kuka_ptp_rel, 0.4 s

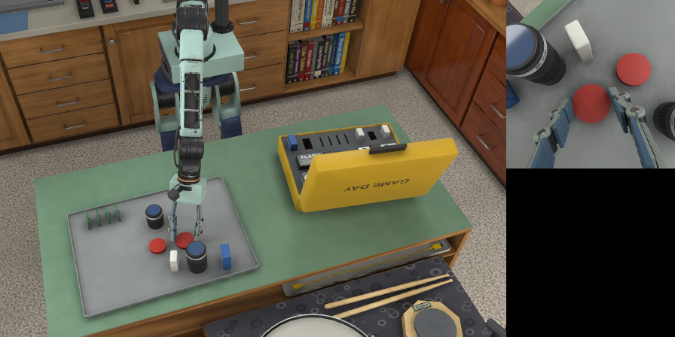R joints 13 56 -4 77 -7 23 20, 706 -223 911, 37 -21 -91, -49 -87 1, 56. Torso joints 431. Base. Camera 1693 -384 2294, -63 24 -74, 33 94 2

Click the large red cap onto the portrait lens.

PTP_REL {A1 0.24, A2 -5.47, A3 0.51, A4 -0.01, A5 0.24, A6 5.44, A7 -1.00}
GRIP(47.8)
